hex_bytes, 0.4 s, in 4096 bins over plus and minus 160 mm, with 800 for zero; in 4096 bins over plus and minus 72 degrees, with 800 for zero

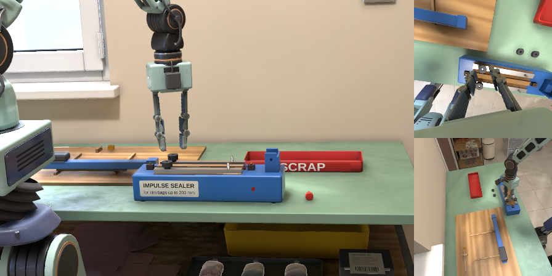R -98 377 1563, -1 100 0, 97 1 26, 36. Base. Camera 504, -1 23 97, 100 5 0

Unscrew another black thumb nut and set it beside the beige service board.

8017EC8257F97F9839BCF800800800
